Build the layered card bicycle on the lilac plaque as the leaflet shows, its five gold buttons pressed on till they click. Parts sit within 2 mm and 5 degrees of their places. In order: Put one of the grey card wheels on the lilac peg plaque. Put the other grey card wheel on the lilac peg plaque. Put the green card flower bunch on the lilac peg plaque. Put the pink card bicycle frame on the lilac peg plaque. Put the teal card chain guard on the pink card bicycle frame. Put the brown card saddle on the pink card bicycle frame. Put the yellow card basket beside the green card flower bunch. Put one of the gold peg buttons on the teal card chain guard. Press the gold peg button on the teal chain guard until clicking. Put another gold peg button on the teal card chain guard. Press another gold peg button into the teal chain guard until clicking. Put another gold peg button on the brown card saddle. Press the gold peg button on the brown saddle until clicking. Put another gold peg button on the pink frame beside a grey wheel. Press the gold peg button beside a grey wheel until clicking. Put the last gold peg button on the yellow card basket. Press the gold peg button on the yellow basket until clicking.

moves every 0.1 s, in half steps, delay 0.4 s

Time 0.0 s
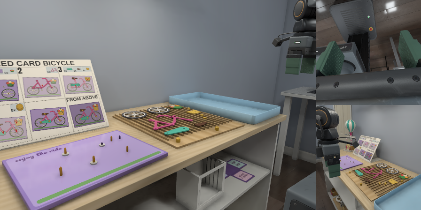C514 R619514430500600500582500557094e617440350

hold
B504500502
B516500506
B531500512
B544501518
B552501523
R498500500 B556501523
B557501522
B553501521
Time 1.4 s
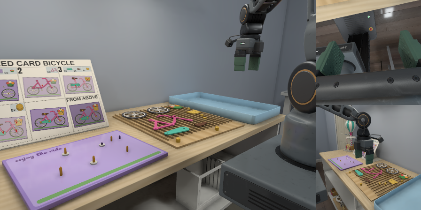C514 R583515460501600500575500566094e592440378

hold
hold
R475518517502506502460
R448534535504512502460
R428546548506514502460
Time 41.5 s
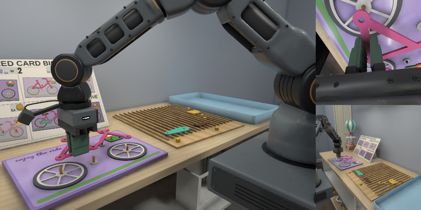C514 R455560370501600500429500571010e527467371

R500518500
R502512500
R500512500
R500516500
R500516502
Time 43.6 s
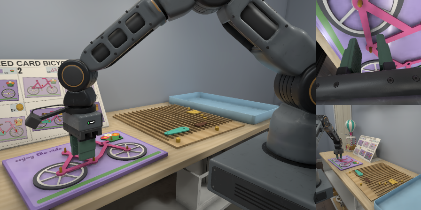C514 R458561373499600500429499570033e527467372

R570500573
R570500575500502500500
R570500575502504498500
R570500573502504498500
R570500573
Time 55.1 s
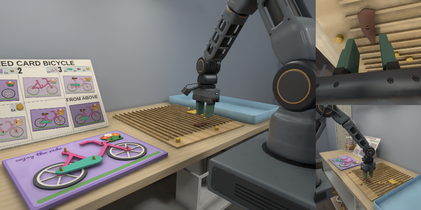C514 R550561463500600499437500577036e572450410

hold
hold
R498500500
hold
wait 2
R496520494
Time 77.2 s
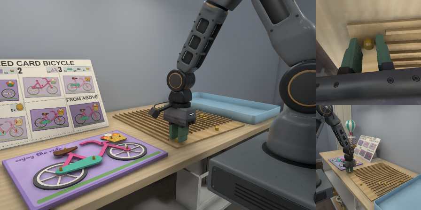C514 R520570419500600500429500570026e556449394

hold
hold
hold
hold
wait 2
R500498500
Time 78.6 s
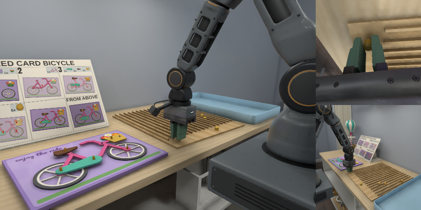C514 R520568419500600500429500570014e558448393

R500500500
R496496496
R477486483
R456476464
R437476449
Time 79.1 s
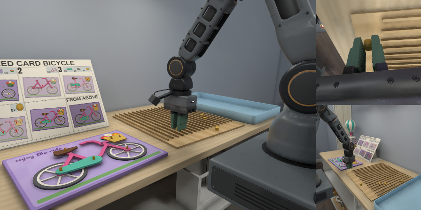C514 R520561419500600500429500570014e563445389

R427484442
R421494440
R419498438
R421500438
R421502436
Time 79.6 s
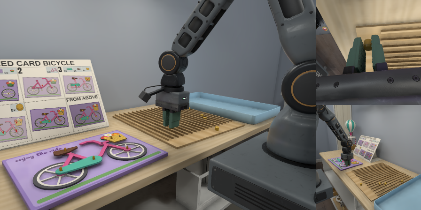C514 R513557414500600500429500570014e562444386

R421502436498500502500
R421502438
R421502438
R419502438
R421500438
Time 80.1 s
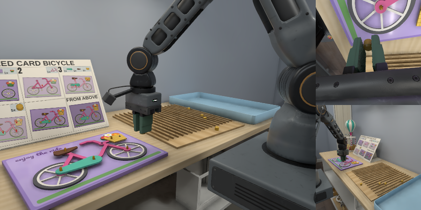C514 R489555395500600500429500570014e550449381

R421500438
R421504438
R425508440
R433510447
R448510461
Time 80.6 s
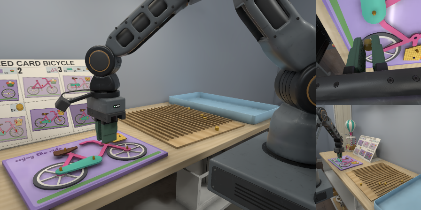C514 R467555378500600500429500570014e537458375

R471506479
R492502492
R500500500
hold
R500502502
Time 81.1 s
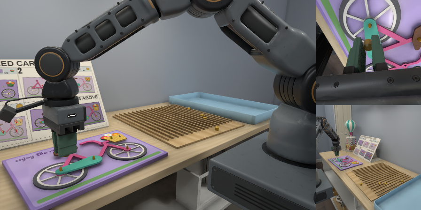C514 R449557363500600500429500570014e524471368

R498518504
R498532504
R498530502
R500520500
R500512500
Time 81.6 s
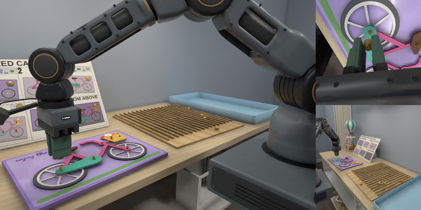C514 R447558362499600500429500570014e524472367

R500510500
R502510500
R502510500
hold
hold
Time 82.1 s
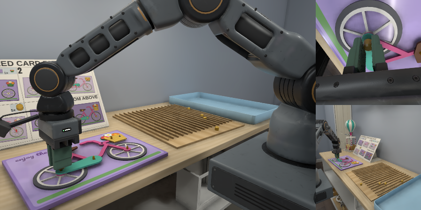C514 R447564362499600500429500570014e522475368

R502504500500500500510
hold
hold
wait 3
R496492496
R490478491
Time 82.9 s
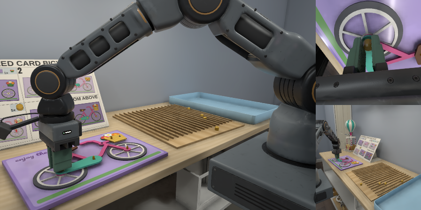C514 R447565362499600500429499570015e521475367

R487476489500500500476
hold
R498498498
hold
hold
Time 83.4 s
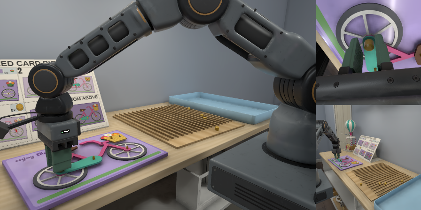C514 R446564361499600500429499570024e521476367

hold
R500504500
R500510500
R500518502
R500522502
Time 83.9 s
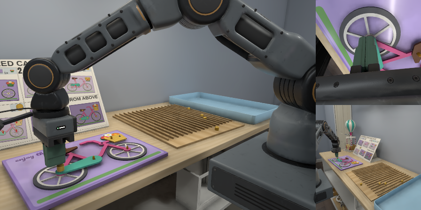C514 R445562360499600500429499570000e521476367

R502530502
R502538500
R502540500
hold
hold
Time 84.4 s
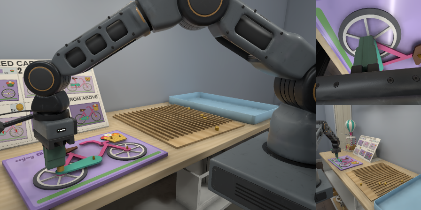C514 R445564360498600500429499570000e521477367

R502540500498500498500
R504522504
R512490509
R533468526498500498526
R558458547
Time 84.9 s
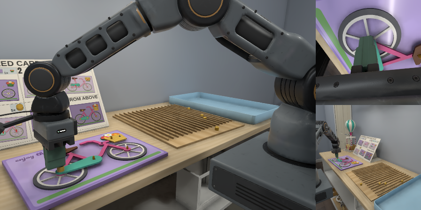C514 R445564360498600500429498570000e520477366

R575472558
R579490562
R581496564
R583498564
R581500564
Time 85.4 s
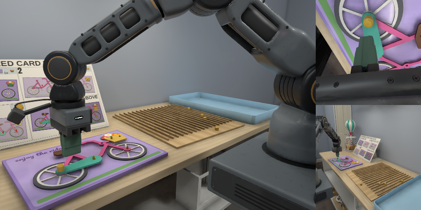C514 R452559366499600499429500570000e526469369

R581500564
R583500564
R583498564
R581498566
R579500564
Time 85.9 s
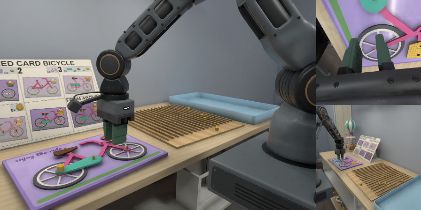C514 R477558385499600499429500570026e540455377

R581500564502500498500
R581500566
R581500564
R581500564
R581500564
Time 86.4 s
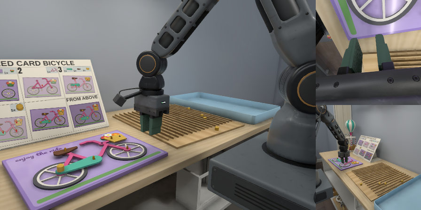C514 R499558403499600499429500570026e553447383

R581500566
R581498566
R581498566
R579500566
R582500568
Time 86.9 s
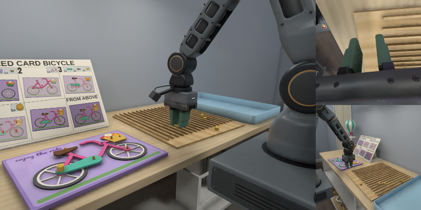C514 R522558420499600499429500570026e565444388

R583504566
R581510564
R573516560
R563520553
R542518538
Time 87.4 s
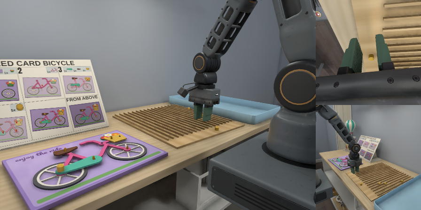C514 R544558438499600499429500570026e573443392

R519510519
hold
hold
R496522500
R496542500
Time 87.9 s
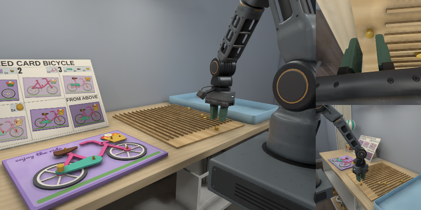C514 R560562450500600499429500570026e577445402

R498538500
R500524500
R500514500
R498508500
R500504500
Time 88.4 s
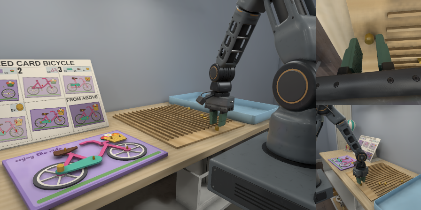C514 R560567451500600499429501570026e576447406

hold
hold
R500500500502500500474
hold
hold
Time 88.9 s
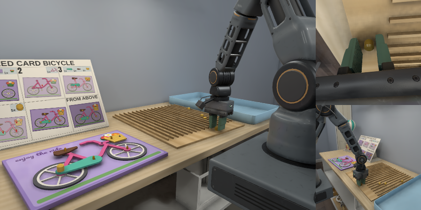C514 R560571451500600499429500570026e575449409

hold
hold
hold
R500498500
R500488500
R500474500
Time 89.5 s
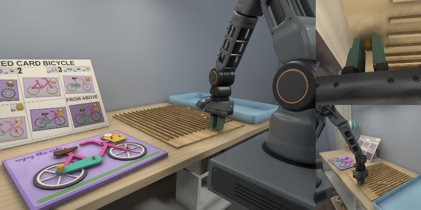C514 R560571451500600500429500570015e575449409

R500458500
R500448500
R500464500
hold
R498500502
hold
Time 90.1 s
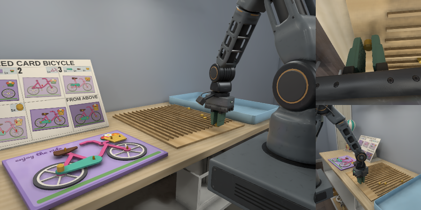C514 R560565451500600500429500570015e576447404

R496496496
R475484481
R450470462
R431474447
R419484440
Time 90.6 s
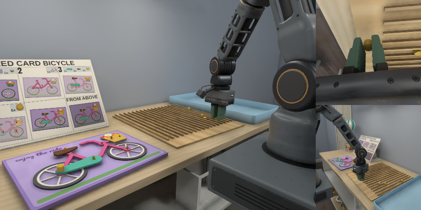C514 R560560451500600500429500570015e577445401

R413494436498500502500
R413498434
R413500434
R413500434
R413502434
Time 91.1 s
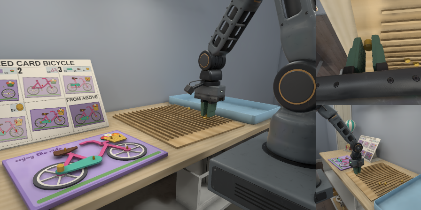C514 R546555440501600501429500570015e575442392

R411502434
R413500434
R411500434
R411502434
R411502434
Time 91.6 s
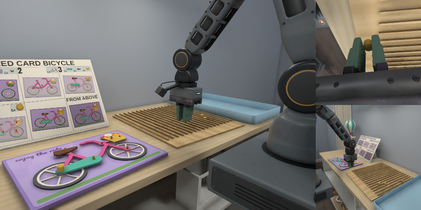C514 R522555422500600501429500570015e567443387

R413500434498500502500
R413500434
R411502436
R411502436
R413504434
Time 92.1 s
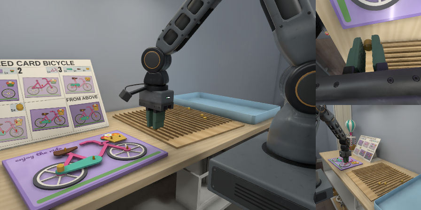C514 R498555404500600501429500570015e555447384

R415506436
R423510446
R440512457
R467508476
R490504493
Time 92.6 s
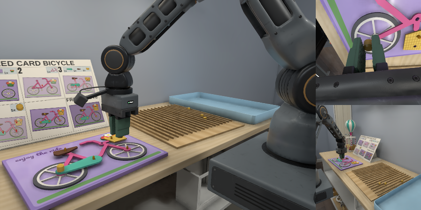C514 R474555386499600500429500570015e541454378

hold
hold
R500520500
R502536500
R500534500
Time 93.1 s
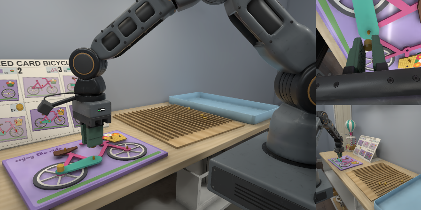C514 R461557377499600500429499570015e532461374

R500520502
R500512502
R500512500
R502510500
R502508500
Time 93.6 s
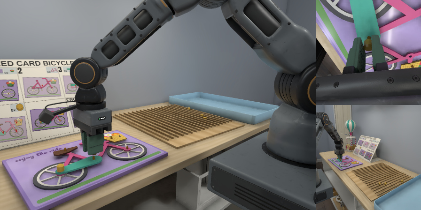C514 R461563377499600500429500570015e530464374

hold
hold
R500504500498500500510
hold
R500504500500500500500
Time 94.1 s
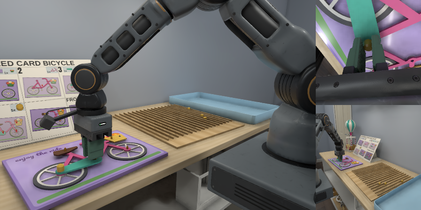C514 R461565377499600500429499570015e529465374

hold
hold
hold
R498492496
R490478491
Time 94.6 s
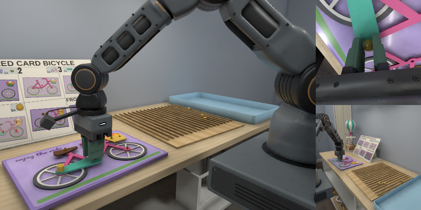C514 R461566377499600499429499570022e529465374

R489476489500500500475
R494488494
hold
hold
hold
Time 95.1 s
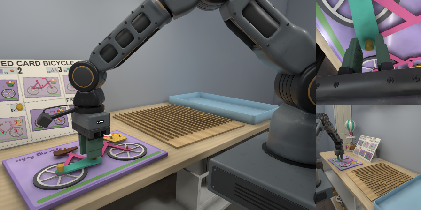C514 R460563375499600499429499570025e529465374

hold
R500504500
R500510500
R500518500
R500522500
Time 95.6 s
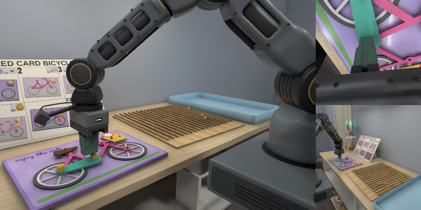C514 R460562375499600499429499570000e529465374

R502530500
R502538500
R502540500
hold
hold
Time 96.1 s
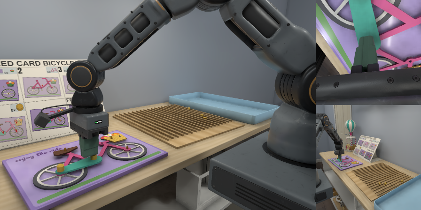C514 R459564375498600500429499570000e529465374

R508506510
R521474521498500498526
R545460550498502500500
R564464571498504502500
R570486581500504500500
R572496582500504500500
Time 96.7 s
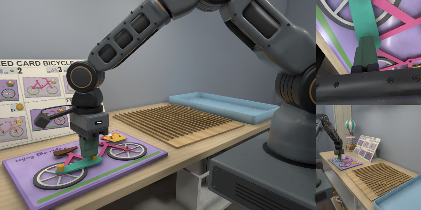C514 R460564375499600500429499570000e529465374

R572498584500504500500
R572498584502504498500
R572500584502504498500
R572500584
R574500582500504500500
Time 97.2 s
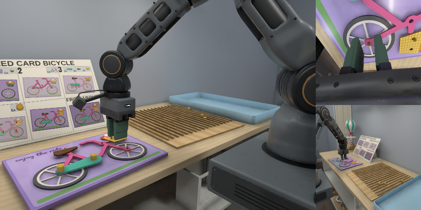C514 R476558394499600499431500572025e541455381

R574500582
R572500584502504498500
R572500584502504498500
R572500584502504498500
R574500586500504500500
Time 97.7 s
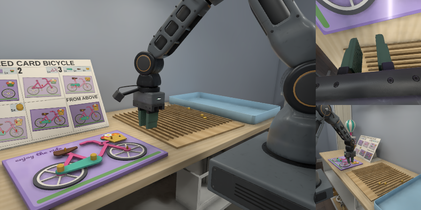C514 R494558415499600499433500574026e552450390

R574500586500504500500
R572500584502504498500
R572500584502504498500
R572500586
R574500586502504500500
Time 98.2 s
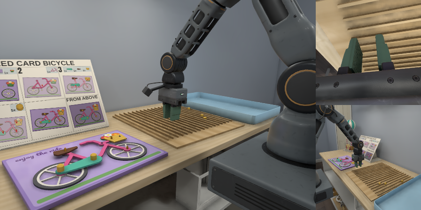C514 R514558437499600500436500577026e560449399

R572502584
R572504584500504498500
R570510583500504498500
R564518573502504498500
R549522558
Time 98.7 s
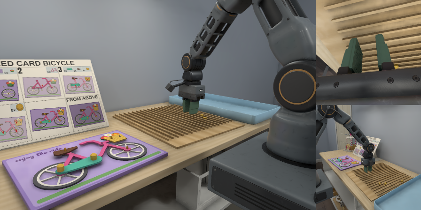C514 R537558463499600500439500579026e567451409

R528514533500502500500
R509504512
hold
hold
hold
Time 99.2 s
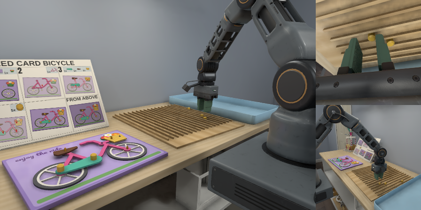C514 R554561483500600500442500581026e573457421

hold
R498522498
R500540498
R500538500
R500524500
R500514500
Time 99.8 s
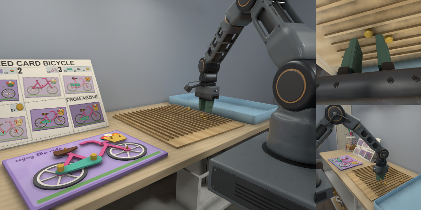C514 R555562484500600500442500582026e573458422

R500508500
R500504500
hold
R500500500500500500474
hold
